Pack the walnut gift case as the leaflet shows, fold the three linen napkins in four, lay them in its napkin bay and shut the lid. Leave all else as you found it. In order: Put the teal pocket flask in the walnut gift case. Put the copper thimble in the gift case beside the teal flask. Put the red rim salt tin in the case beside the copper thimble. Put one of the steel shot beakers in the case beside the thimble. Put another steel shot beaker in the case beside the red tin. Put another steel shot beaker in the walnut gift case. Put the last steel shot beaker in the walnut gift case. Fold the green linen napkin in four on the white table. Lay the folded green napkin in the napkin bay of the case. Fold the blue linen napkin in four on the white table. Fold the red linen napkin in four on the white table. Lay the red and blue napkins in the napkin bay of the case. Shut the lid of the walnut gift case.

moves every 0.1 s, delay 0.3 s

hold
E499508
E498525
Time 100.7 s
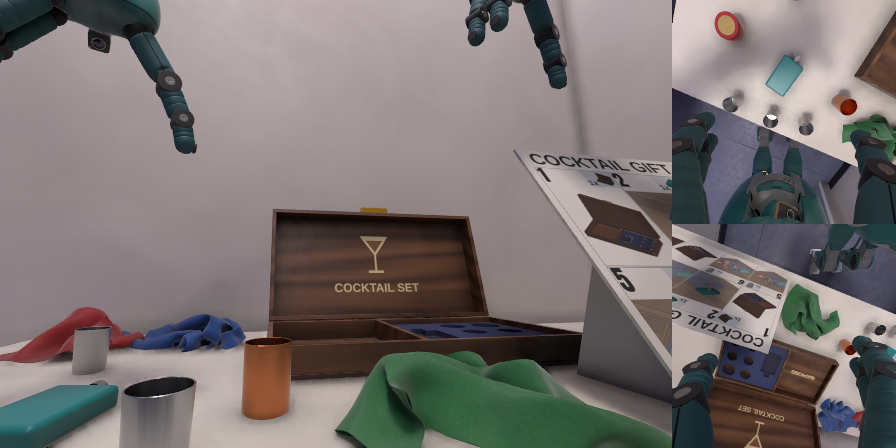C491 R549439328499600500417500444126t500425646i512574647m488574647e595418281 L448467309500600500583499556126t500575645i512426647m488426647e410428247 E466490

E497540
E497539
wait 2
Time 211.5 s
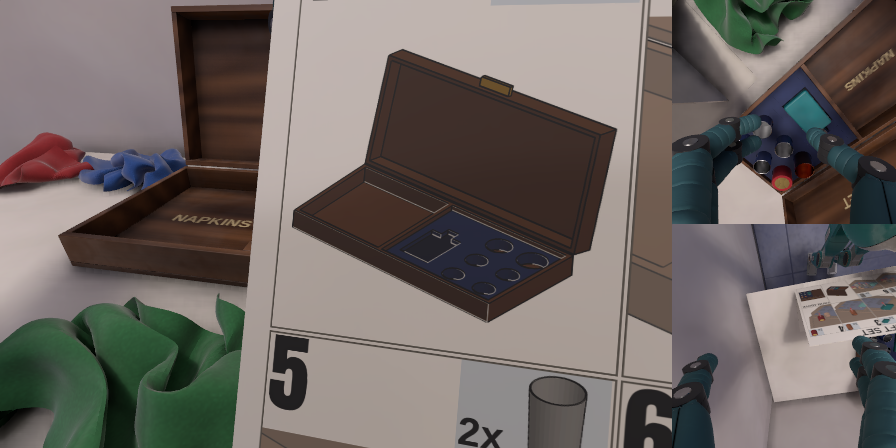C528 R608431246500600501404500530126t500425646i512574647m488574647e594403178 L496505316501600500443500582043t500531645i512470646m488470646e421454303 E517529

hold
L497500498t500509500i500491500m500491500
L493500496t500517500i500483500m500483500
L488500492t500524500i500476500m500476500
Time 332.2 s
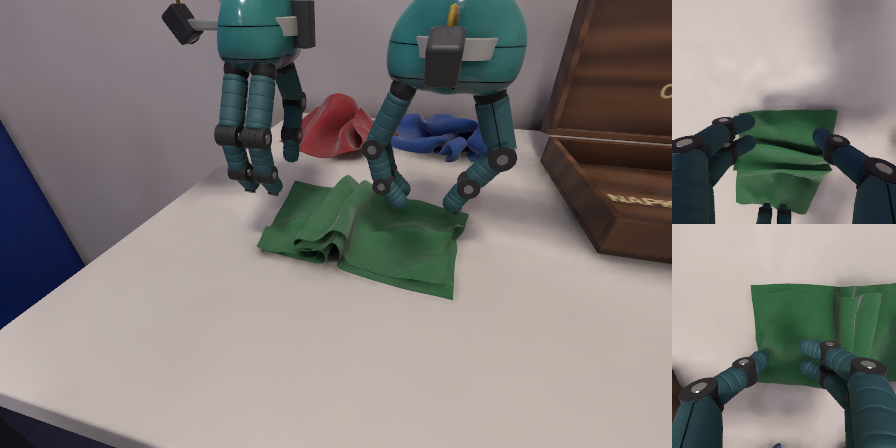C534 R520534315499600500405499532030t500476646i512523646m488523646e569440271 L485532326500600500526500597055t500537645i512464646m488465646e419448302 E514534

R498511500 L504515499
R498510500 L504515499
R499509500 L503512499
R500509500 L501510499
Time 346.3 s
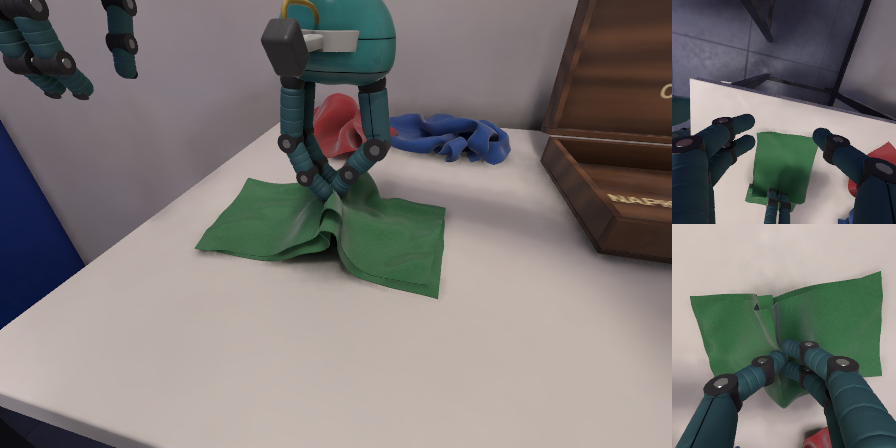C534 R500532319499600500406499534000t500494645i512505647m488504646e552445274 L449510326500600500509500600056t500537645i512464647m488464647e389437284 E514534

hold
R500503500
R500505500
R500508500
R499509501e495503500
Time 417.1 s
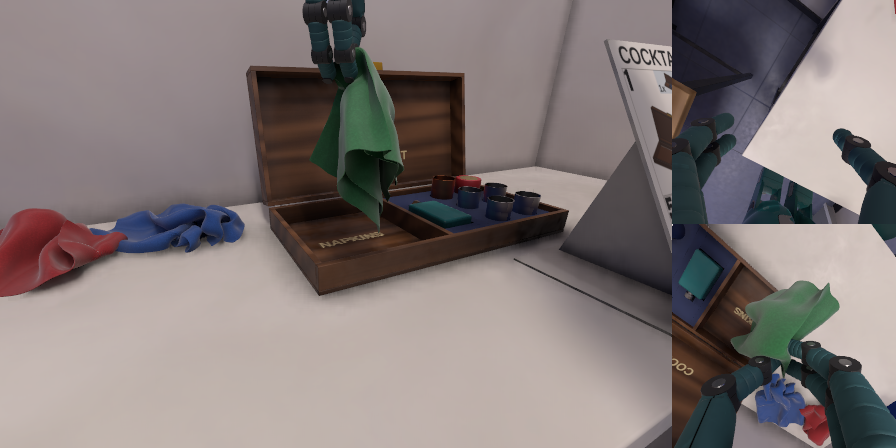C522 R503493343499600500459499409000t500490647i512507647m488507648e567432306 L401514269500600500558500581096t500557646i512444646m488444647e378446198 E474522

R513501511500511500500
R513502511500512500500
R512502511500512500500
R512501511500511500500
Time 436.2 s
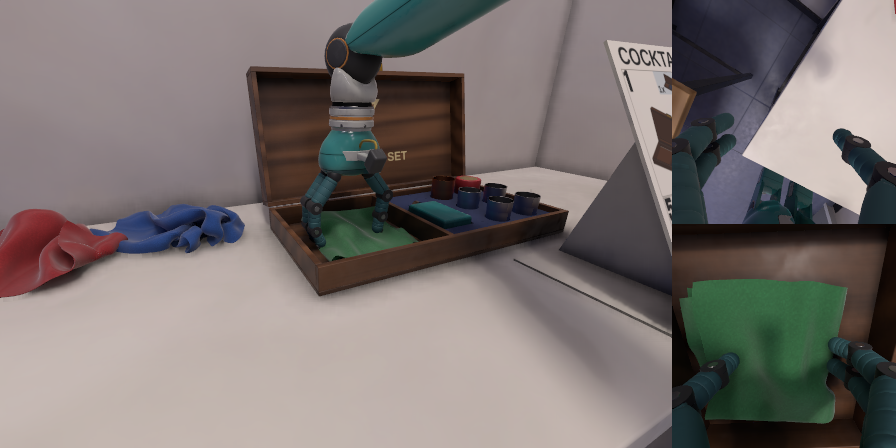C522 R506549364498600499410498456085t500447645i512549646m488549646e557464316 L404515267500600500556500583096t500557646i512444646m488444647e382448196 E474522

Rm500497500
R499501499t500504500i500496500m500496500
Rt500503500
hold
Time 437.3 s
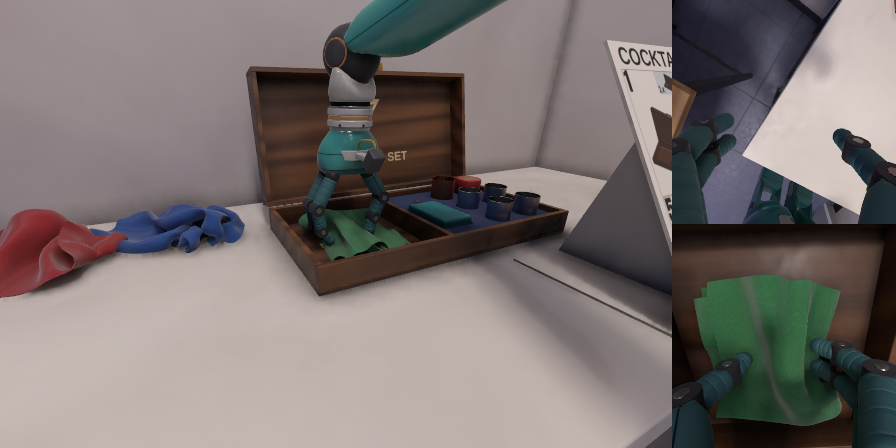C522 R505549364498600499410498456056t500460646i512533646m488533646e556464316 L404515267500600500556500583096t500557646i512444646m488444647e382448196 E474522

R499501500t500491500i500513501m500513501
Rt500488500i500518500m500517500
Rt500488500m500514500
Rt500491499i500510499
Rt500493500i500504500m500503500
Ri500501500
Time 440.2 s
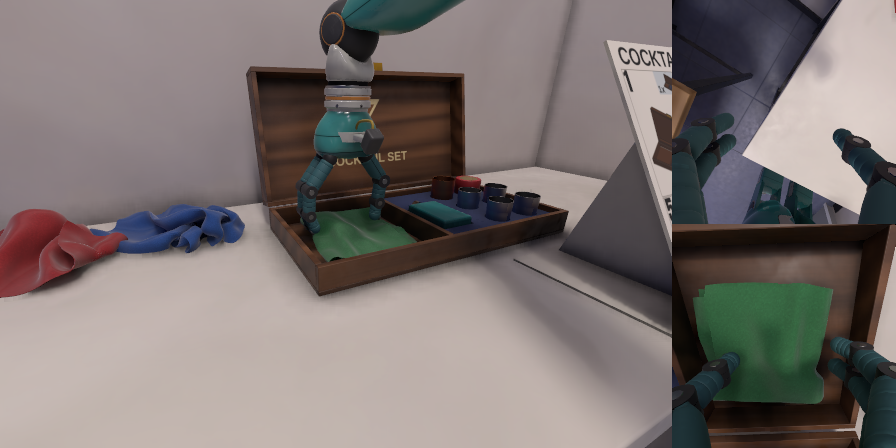C522 R504541362499600501410499456088t500447646i512552647m488552647e558457315 L404515267500600500556500583096t500557646i512444646m488444647e382448196 E474522

R489472490507500503500e508474493
R488473488507500503500e508476493
R486476485507500504500e507478493
R482476484509500505500
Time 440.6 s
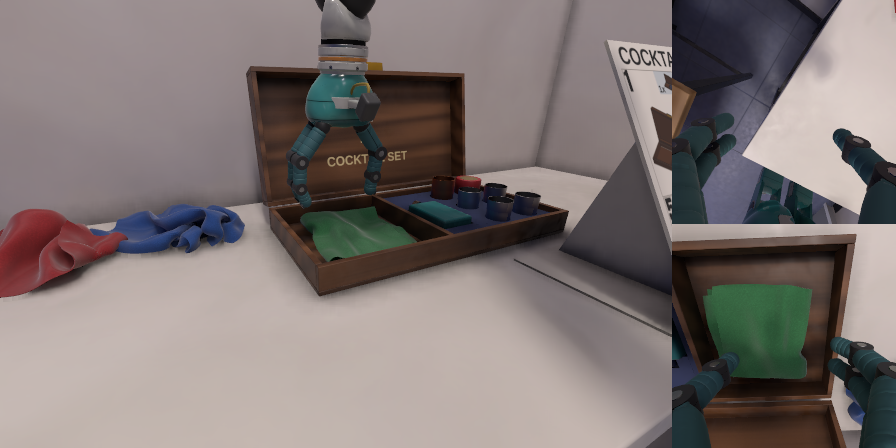C522 R501529360495599509410499457088t500447646i512552647m488552647e561447313 L404515267500600500556500583096t500557646i512444646m488444647e382447196 E474522

R479479481510500505500
R477483479510500505500
R477485480510500505500
R480488482508500504500
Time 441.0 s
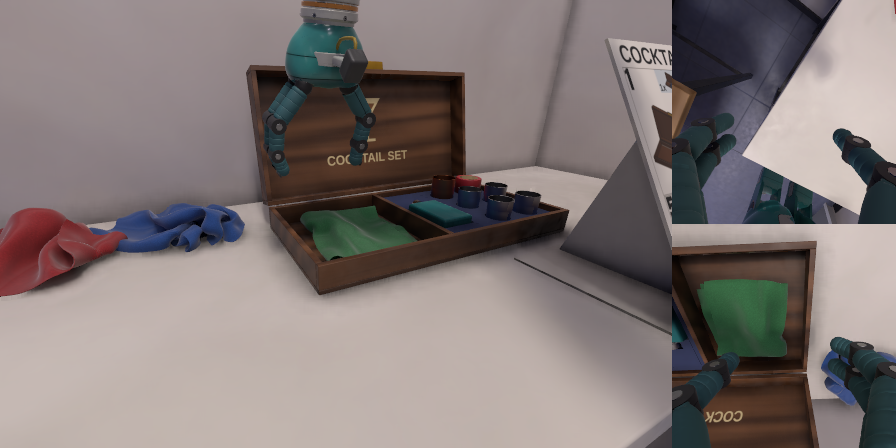C522 R493517353489597521409499458088t500447646i512552647m488552647e562436308 L401513269500600500558500581096t500557646i512444646m488444647e378446198 E474522

R484490486506500503500e492487493
R489493491505500502500
R494496494503500502500
R498499497
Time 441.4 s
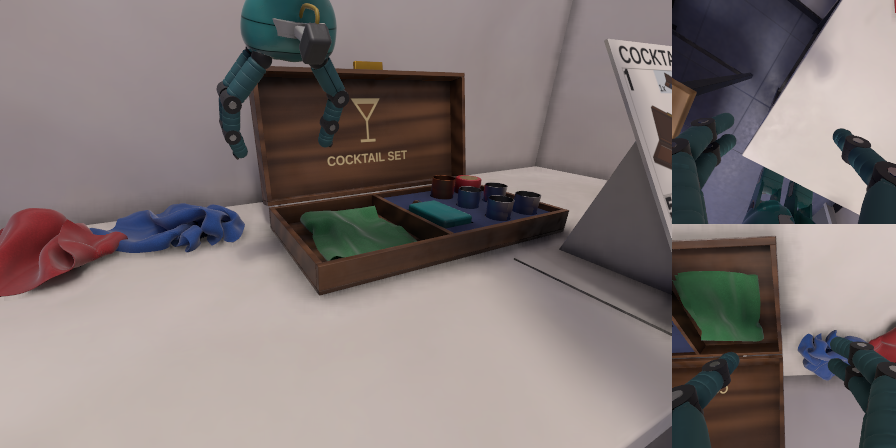C522 R483511346484592534409499458088t500447646i512552647m488552647e559430305 L401514269500600500558500581096t500557646i512444646m488444647e378446198 E474522

hold
hold
E508500
E532500
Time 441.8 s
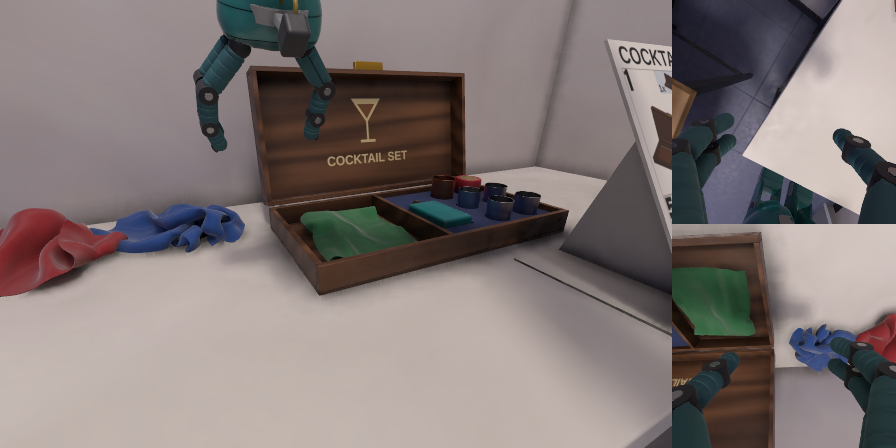C522 R481510344482591538409499458088t500447646i512552647m488552647e558428304 L401514269500600500558500581096t500557646i512444646m488444647e378446198 E474522

E564500
E591500
E602500
E591500
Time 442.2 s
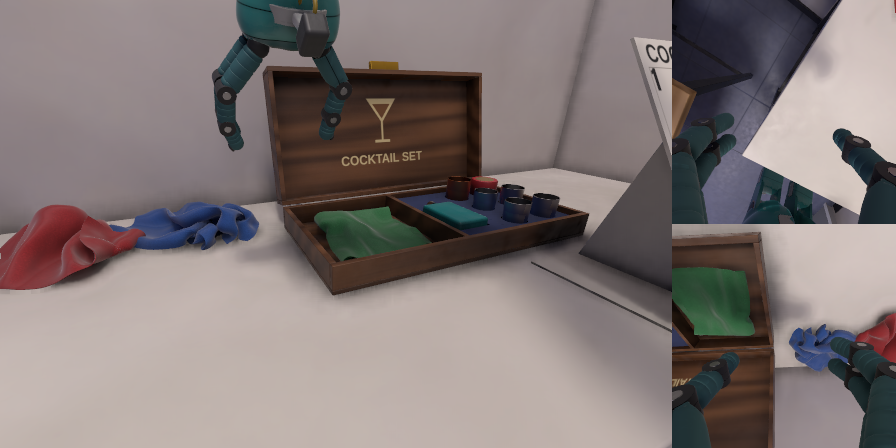C522 R487509345483591539408499462088t500447646i512552647m488552647e563427303 L405513273500600500561500579096t500557646i512444646m488444647e379445204 E481522

E563500
hold
hold
hold
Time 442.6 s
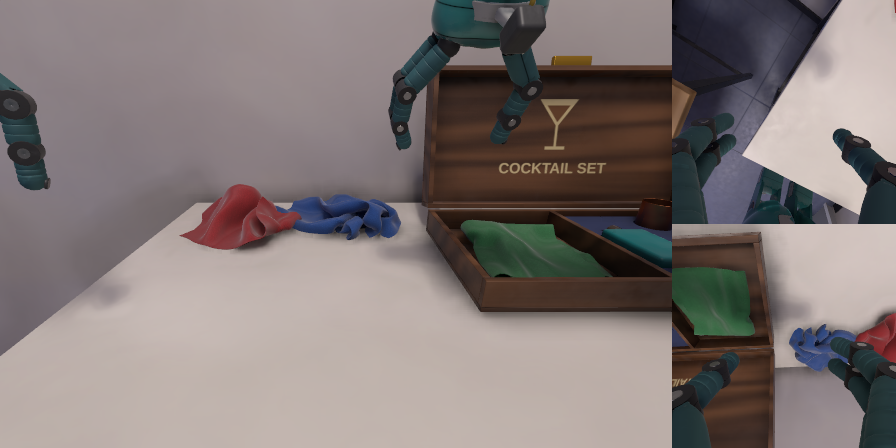C521 R533508341499591542400499500088t500447646i512552647m488552647e587427273 L430512306500600500587500550096t500557646i512444646m488444647e379445251 E503522

hold
hold
hold
hold
B507500500
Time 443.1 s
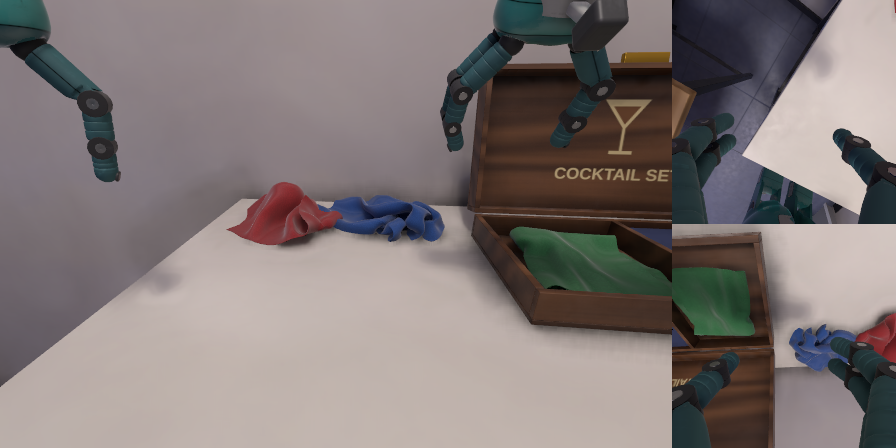C522 R549508338504591542401499512088t500447646i512552647m488552647e594427264 L441512316500600500592500539096t500557646i512444646m488444647e385445268 E506522

B521499500
R500501503 B535499500
B539499499
B533499499
B517500500
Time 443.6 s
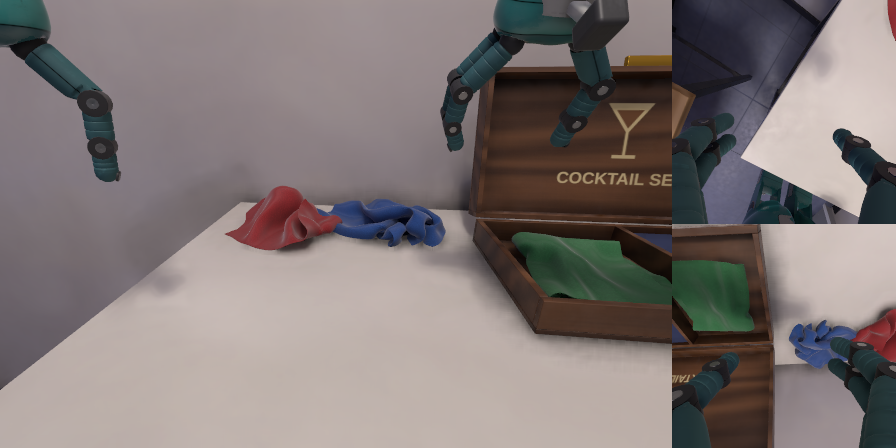C521 R545509339504590542401499512088t500447646i512552647m488552647e591429266 L438514316500600501592500540096t500557646i512444646m488444647e381447269 E506522

hold
hold
hold
hold
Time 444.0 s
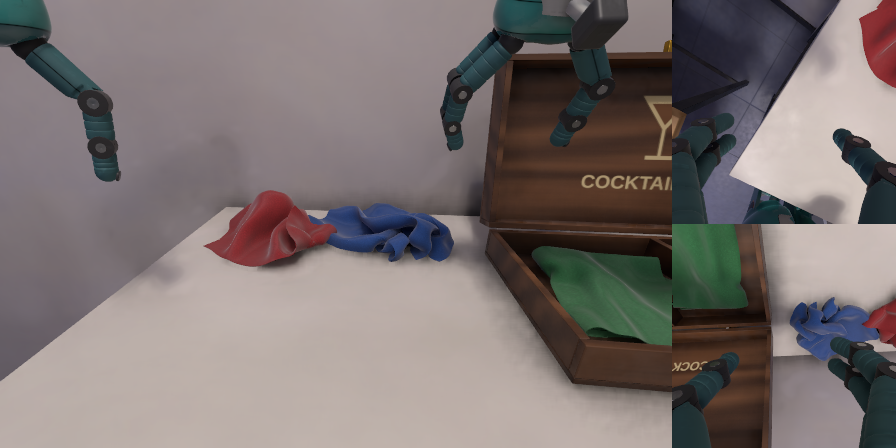C522 R547510336503591542401499510088t500447646i512552647m488552647e594429262 L440515312500600500591500541096t500557646i512444646m488444647e385447262 E506522

L501502503499500500500
hold
hold
hold
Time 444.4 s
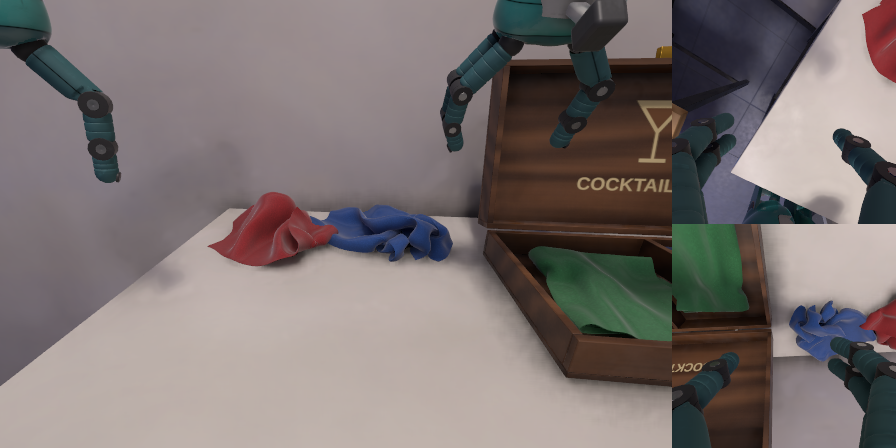C522 R545511334504591542401499512088t500447646i512552647m488552647e590430260 L438515312500600500592500539096t500557646i512444646m488444647e381448264 E506522

hold
L501501503500499500500t500497500i500503500m500502500
L501500504500497500500t500488500i500512500m500510500
L502501507500493500500t500488500i500513500m500511500
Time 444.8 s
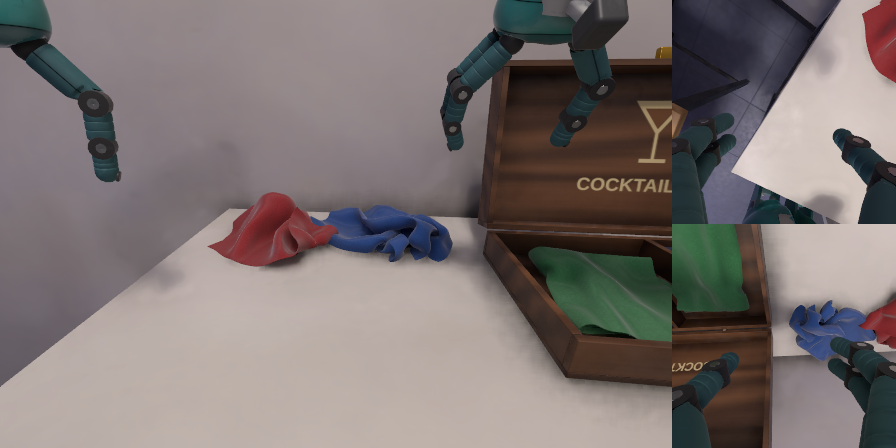C522 R545511334504591542401499512088t500447646i512552647m488552647e590430260 L438515312500600500592500539096t500557646i512444646m488444647e381448264 E506522

R500499500 L503502511499490500500t500491500i500513500m500511500
L504504516499488500500t500495500i500512500m500512500
L504504519500485499500t500496500i500512500m500512500
L505504520500484499500t500495500i500512500m500512500
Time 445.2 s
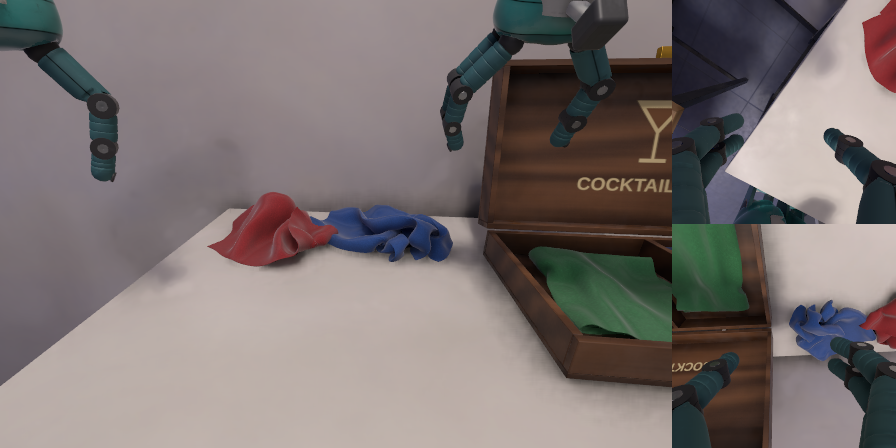C522 R545511334504591542401499512088t500447646i512552647m488552647e590430260 L439515315500600499588501547073t500546646i512457646m488455647e383448266 E506522

L505503520499484499500t500493500i500512500m500512500
L505504520499483500500t500489500i500511500m500512500
L504504521500483500500t500488500i500505500m500506500
L505504521500484499500t500488500i500504500m500506500
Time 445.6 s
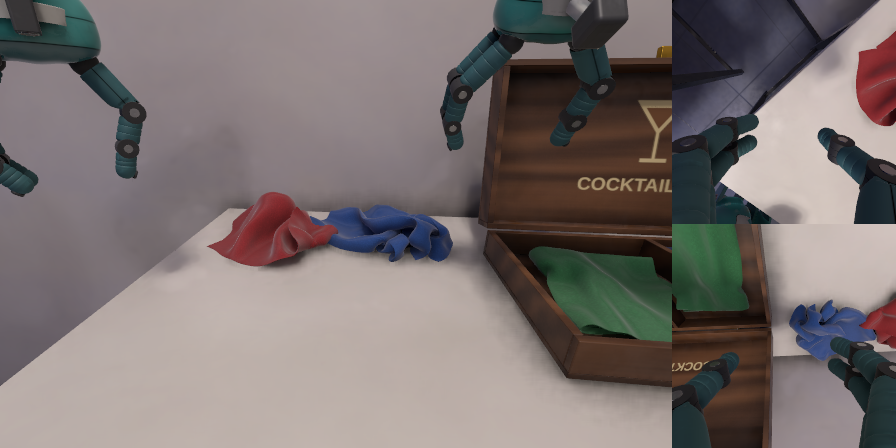C522 R545510334504591542401499512088t500447646i512552647m488552647e590430260 L441517323502600498575500566053t500540646i512471646m488469647e388450271 E506522

L505504521500484499500t500498499m500503499
L505504520500484499500t500491497i500510498m500510497
L505505519500484499500t500497500i500501500m500501500
L504506517500484500500t500490498i500505499m500506499
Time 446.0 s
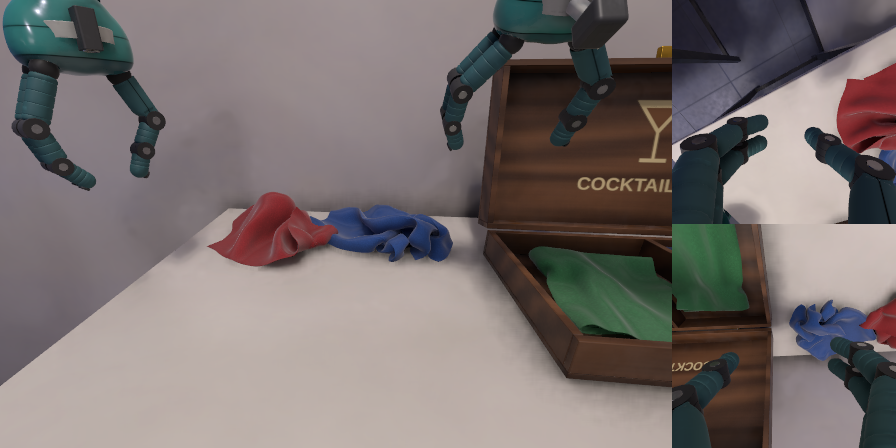C522 R545510334504591542401499512088t500447646i512552647m488552647e590430260 L443519332503600497556501583033t500528646i512478646m488477647e394452277 E506522

L504507516500485500500t500500501i500497501m500497501e514502509
L504508514500486500500t500497500i500502500m500502500
L504508512500487501500t500502501i500497501m500497501
L504510510500488501500t500501501
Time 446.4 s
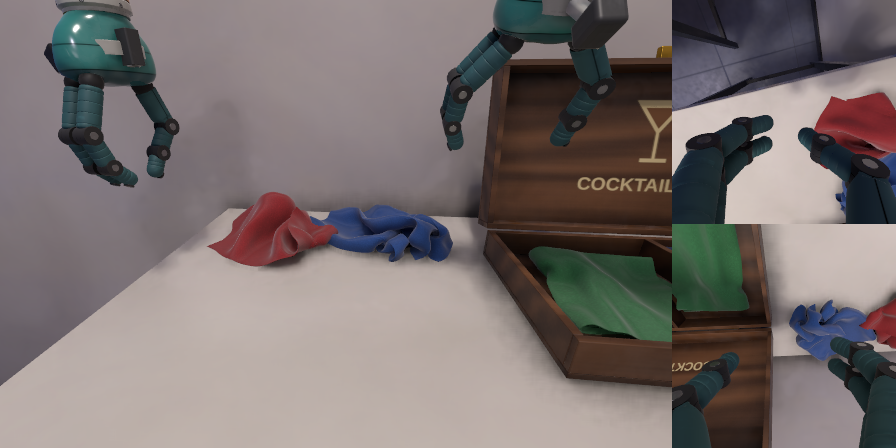C522 R545510334504591542401499512088t500447646i512552647m488552647e590430260 L445521340505600497535501594021t500521644i512482646m488482646e400454281 E506522

L504510510500488500500
L504510510499488500500
L504510510499488501500
L504510510500488501500
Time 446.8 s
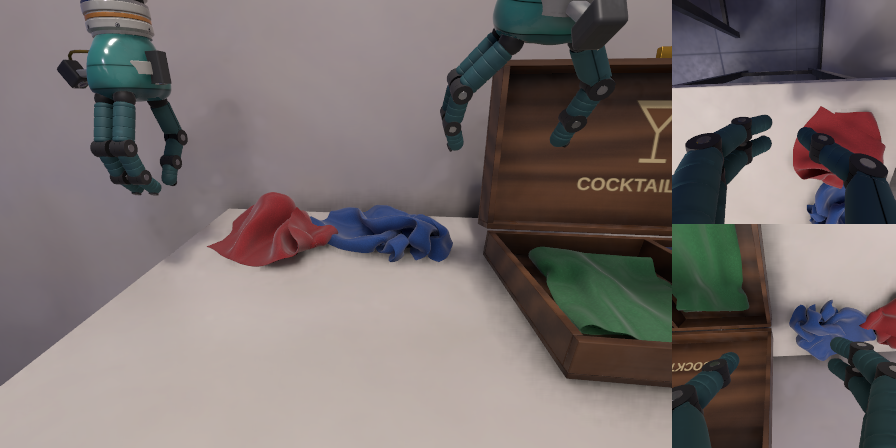C522 R545511334504591542401499512088t500447646i512552647m488552647e590430260 L447525345505600498516502599025t500522645i512480647m488480646e405456284 E506522

L504510510500489500500
L504510510500489500500
L504510510499488500500
L504510510499488501500
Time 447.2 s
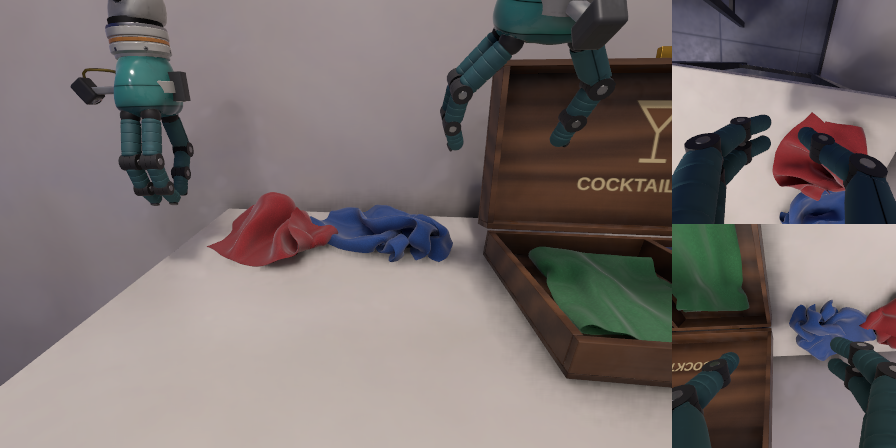C522 R545511334504591542401499512088t500447646i512552647m488552647e590430260 L449530349504600497499503600026t500522646i512480647m488480646e410459287 E506522

L504510510500488501500
L504510510500488500500
L504510509499488500500
L504509509499489500500
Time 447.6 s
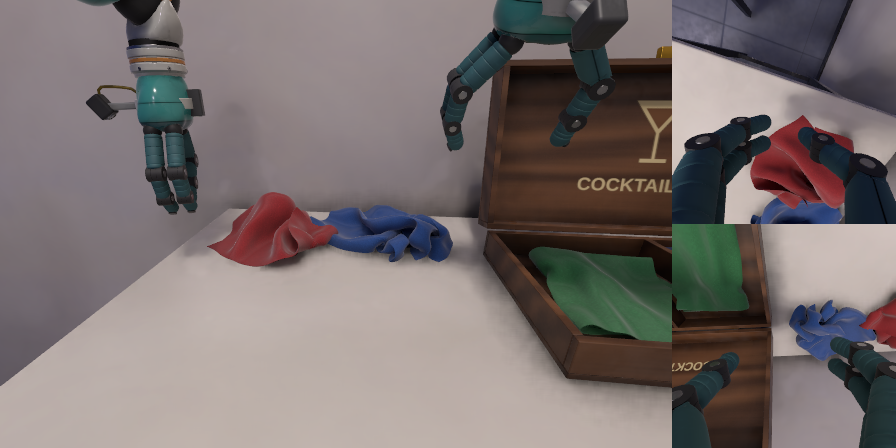C522 R545511334504591542401499512088t500447646i512552647m488552647e590430260 L451534354504600497481504598026t500522646i512480647m488480646e416463289 E506522

L504508508500490500500
L502506506500493500500
L501504504500496500500
hold
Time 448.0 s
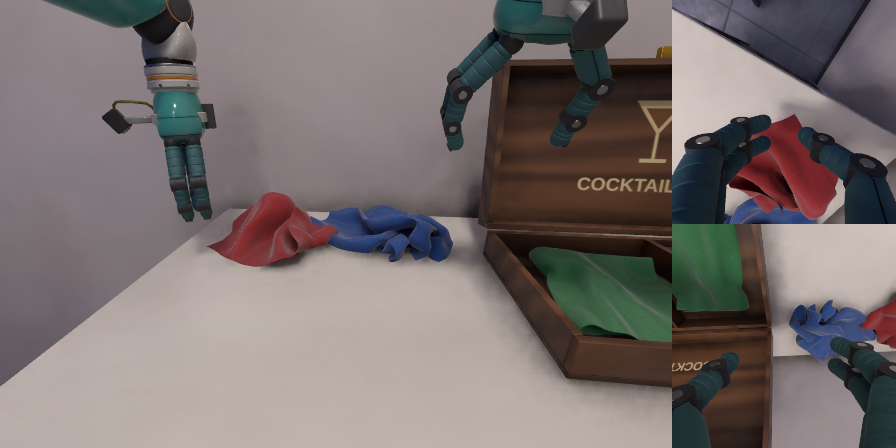C522 R545511334504591542401499512088t500447646i512552647m488552647e590430260 L452538357505600496465506593026t500522646i512480647m488480646e422467291 E506522

hold
hold
L501503501500500501500
L503507501
L504512501500502501500
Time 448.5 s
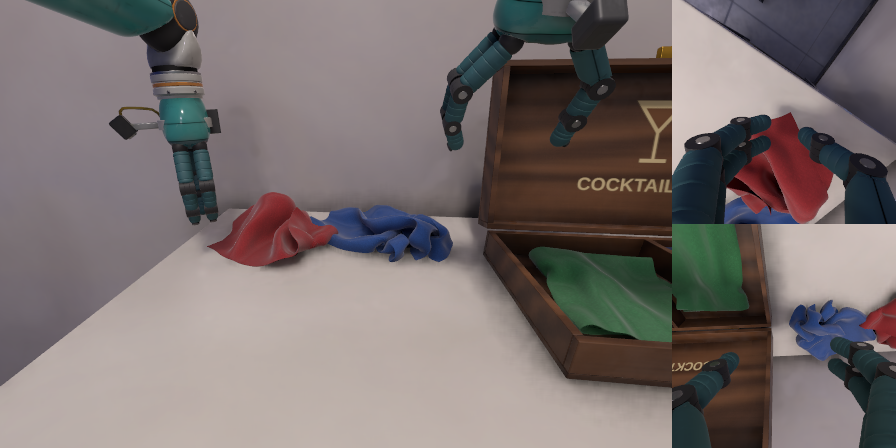C522 R545511334504591542401499512088t500447646i512552647m488552647e590430260 L453539358506600496461506592026t500522646i512480647m488480646e424469291 E506522

L504515502500502502500
L505516502500502502500
L504514502
L502512502
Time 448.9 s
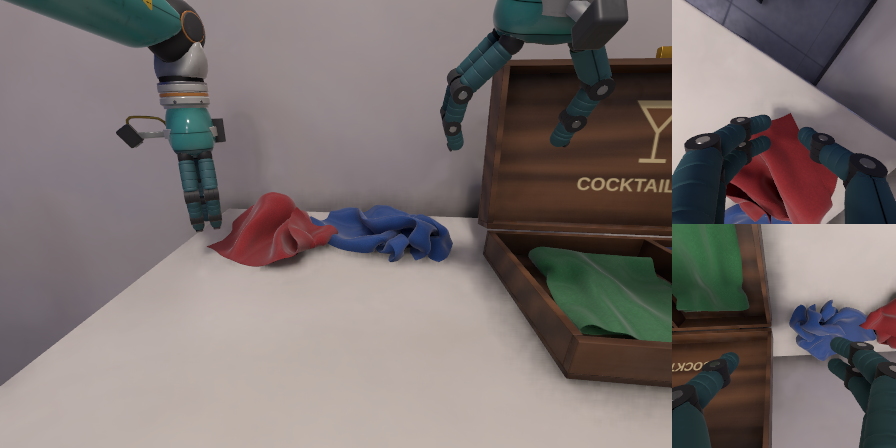C522 R545511334504591542401499512088t500447646i512552647m488552647e590430260 L454544359503600496463505593026t500522646i512480647m488480646e427472292 E506522

L501511501
L501509500
L500507500
L500504500
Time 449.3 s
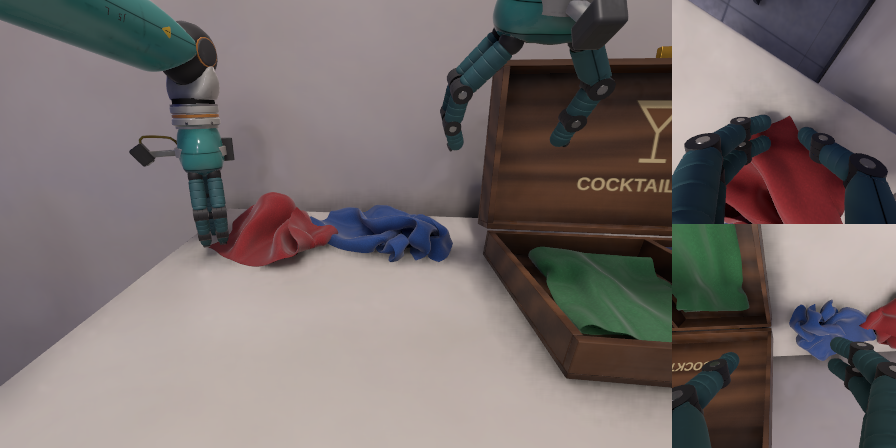C522 R545511334504591542401499512088t500447646i512552647m488552647e590430260 L455549360503600496464505593026t500522646i512480647m488480646e431476292 E506522

hold
hold
Lt500496500i500505500m500505500
hold
Lt500496500i500505500m500505500
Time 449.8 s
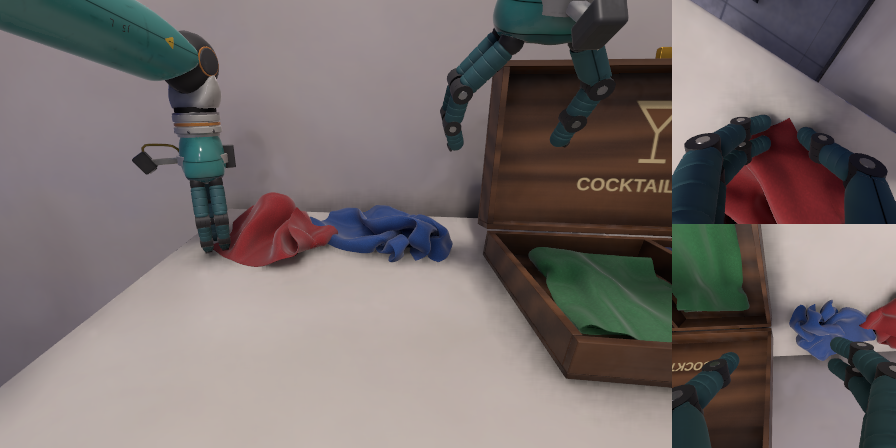C522 R544506337504591542401499511088t500447646i512552647m488552647e590425263 L454546362503600496463504593025t500522645i512480647m488480646e431472295 E506522

Lt500496500i500505500m500505500
Lt500496500i500505500m500505500
Lt500496500i500505500m500505500
Lt500496500i500505500m500505500
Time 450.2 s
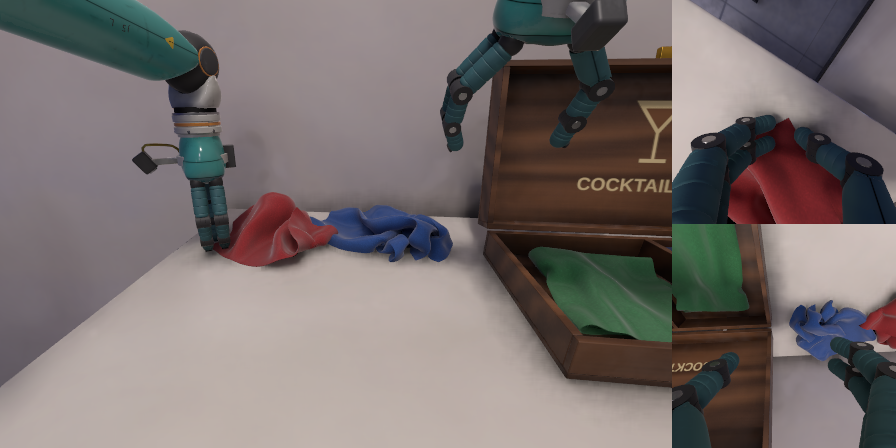C522 R545511334504591542401499512088t500447646i512552647m488552647e590430260 L455551360502600497463504593016t500518645i512485647m488485647e431477292 E506522

Lt500496501i500505500m500505500
Lt500496501i500506500m500505500
Lt500496500i500506500m500505500
Lt500494500i500506500m500505500
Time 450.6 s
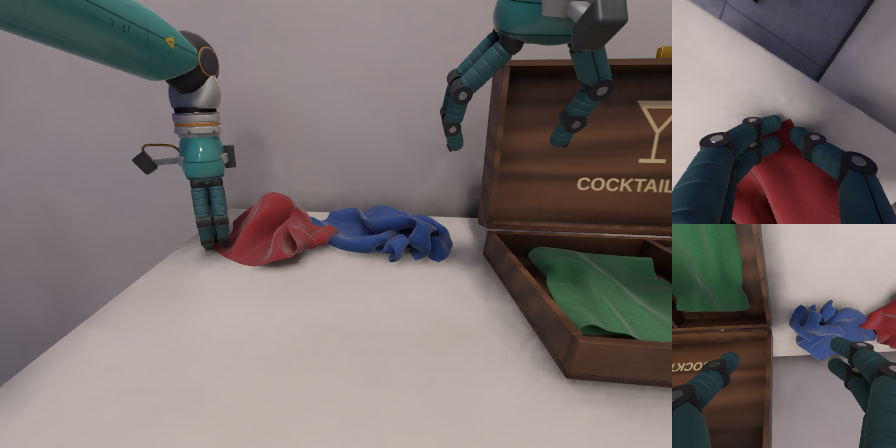C522 R545511334504591542401499512088t500447646i512552647m488552647e590430260 L455551360502600497463504593005t500513645i512491647m488491647e431477292 E506522

Lt500495500i500506500m500505500
Lt500495500m500505500
Lt500494500
L500503499t500494499i500502499
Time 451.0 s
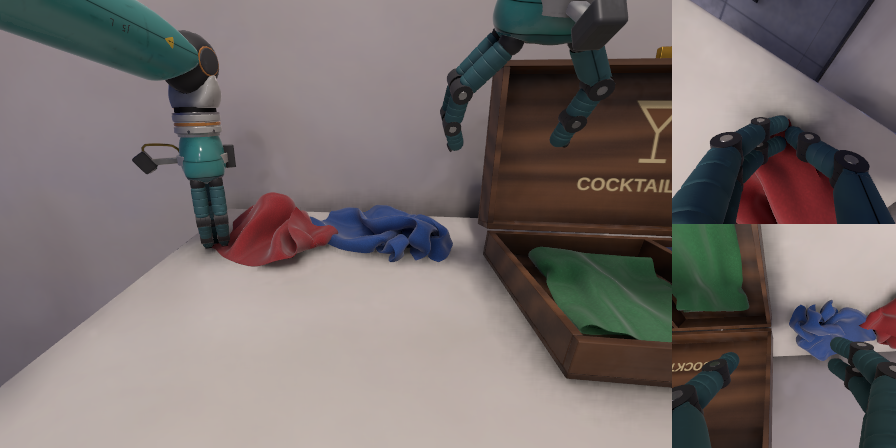C522 R545511334504591542401499512088t500447646i512552647m488552647e590430260 L455551360502600497463504593000t500508646i512497647m488496647e431477292 E506522

Lt500494497i500506497m500505497
Lt500486492i500513493m500512494
Lt500479487i500519489m500518490
Lt500478486i500519489m500519489
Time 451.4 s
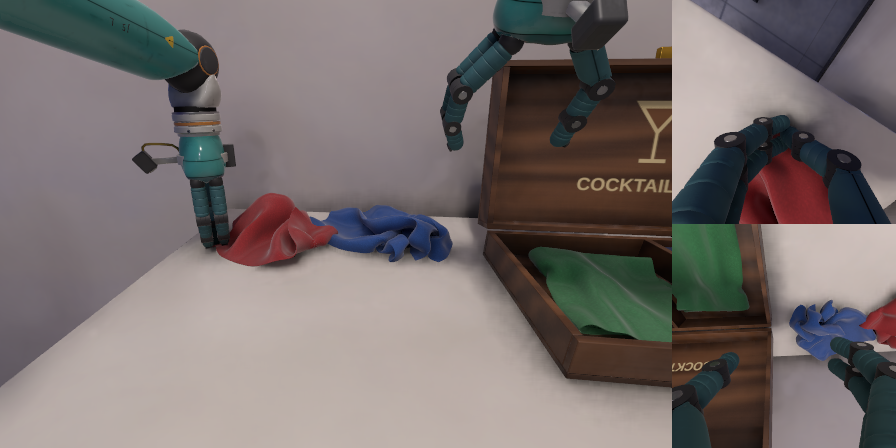C522 R544506337504591542401499511088t500447646i512552647m488552647e590425263 L454546363503600497463504593000t500504646i512498648m488499647e431472295 E506522

Lm500518490
hold
hold
hold
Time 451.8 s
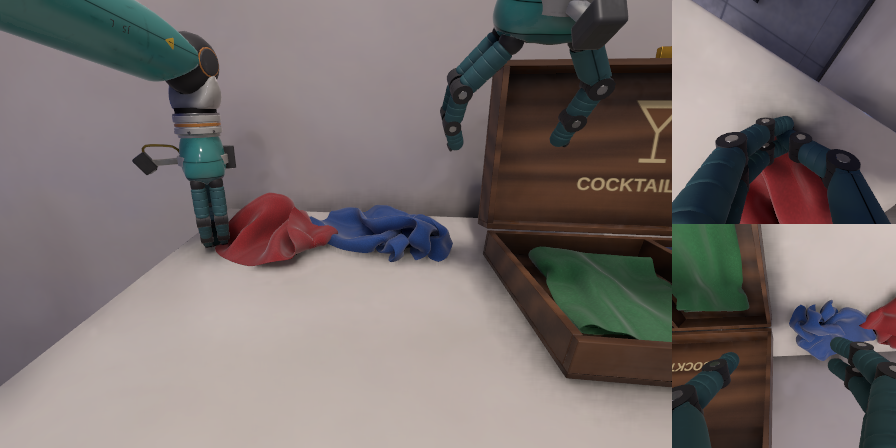C522 R545511334504591542401499512088t500447646i512552647m488552647e590430260 L455551360503600496464505593000t500501644i512501646m488502646e431477293 E506522

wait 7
L500499500
L500496500
L500492500
L501490500
L501489500
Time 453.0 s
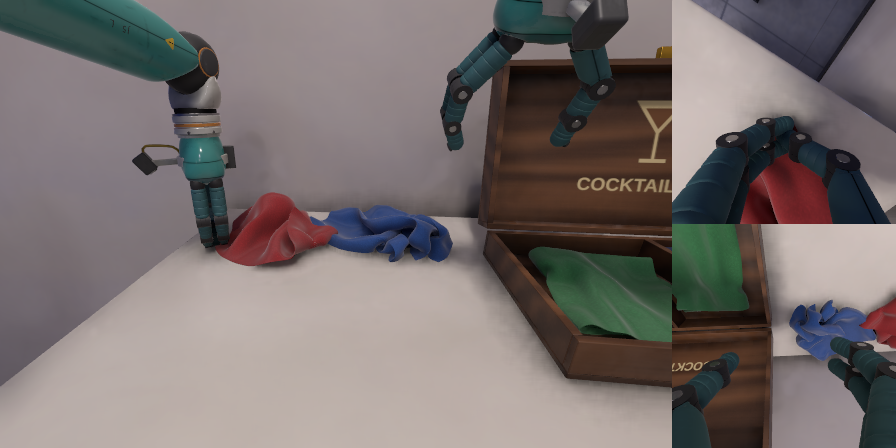C522 R545511334504591542401499512088t500447646i512552647m488552647e590430260 L455551360503600496464505593000t500501644i512501646m488502646e431476293 E506522

L501489500
L500491500t500504502i500495501m500494501
L500494500
hold
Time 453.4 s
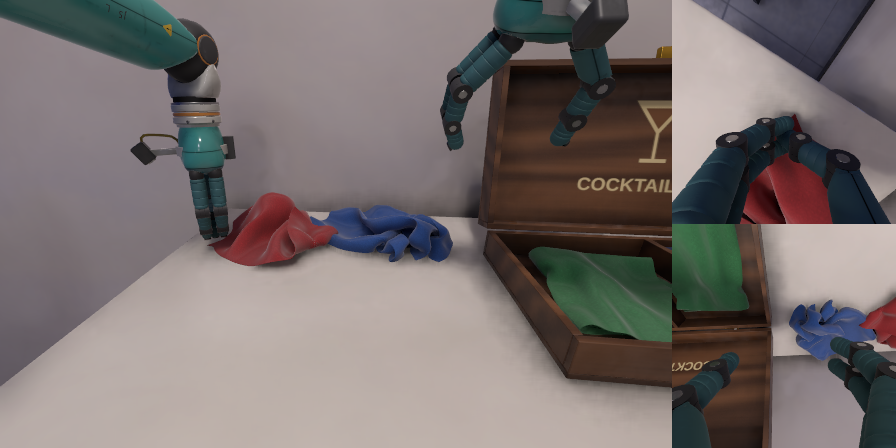C522 R545510334504591542401499512088t500447646i512552647m488552647e590430260 L455546360502600496464505593000t500501644i512501646m488502646e430473292 E506522

Li500498500
Lt500501500i500500499m500499500
Lt500502500i500499500m500499500
Li500499500
